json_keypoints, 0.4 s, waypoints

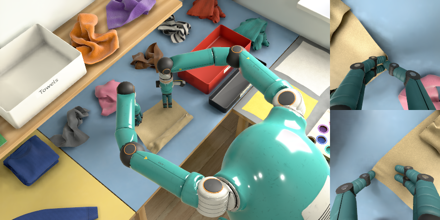R 603 -126 19, -2 1 -100, -68 74 2, 43, tips 0 -30 145, 12 30 146, -12 29 146. L 634 75 35, -1 -1 -100, 83 56 -1, 0, tips 0 5 143, 12 -6 145, -12 -7 145. Base. Camera -197 725 1614, 40 -41 -82, -76 -65 -4
{"right": {"points": [604.8, -127.0, 139.0, 624.1, -148.7, 18.4, 581.7, -102.5, 19.7], "thumb": [0.0, -30.5, 145.3], "index": [11.5, 29.8, 146.3], "middle": [-11.5, 28.9, 146.0]}, "left": {"points": [634.6, 76.0, 155.3, 641.9, 80.2, 35.2, 625.3, 68.9, 35.5], "thumb": [0.0, 4.8, 143.1], "index": [11.5, -5.9, 144.8], "middle": [-11.5, -7.1, 145.0]}, "base": [0.0, 0.0, 0.000]}

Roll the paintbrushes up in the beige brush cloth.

{"right": {"points": [604.6, -127.0, 133.7, 623.9, -148.7, 13.1, 581.5, -102.4, 14.3], "thumb": [0.0, -30.2, 145.3], "index": [11.5, 29.9, 146.2], "middle": [-11.5, 29.1, 145.9]}, "left": {"points": [634.1, 75.3, 155.3, 641.9, 80.2, 35.2, 625.3, 68.9, 35.4], "thumb": [0.0, -10.0, 134.2], "index": [11.5, 6.2, 139.2], "middle": [-11.5, 5.5, 139.2]}, "base": [-0.2, -0.1, 0.000]}
